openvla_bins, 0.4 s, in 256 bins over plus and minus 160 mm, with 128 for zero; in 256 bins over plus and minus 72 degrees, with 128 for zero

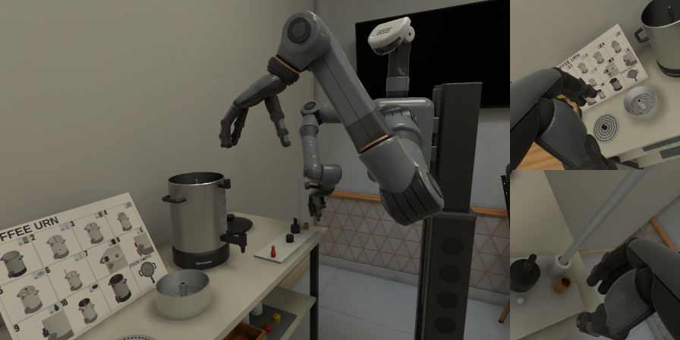R 248 183 1371, 3 98 20, -15 -20 97, 35, tips 17 21 124, 26 73 125, 6 73 124, -13 40 66. L 6 -61 701, 3 98 20, 94 4 -33, 96, tips 17 13 122, 29 -106 123, 6 -107 125, -18 -107 121. Base. Camera 539, -3 -98 -20

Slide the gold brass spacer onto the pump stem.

115 119 128 129 164 135 94 128 128 128 128 128 128 128 128 128 128 128 128 128 128 128 128 128 128 255 128 128 128 128 128 128 128 128 128 128 128 128 128 128 128
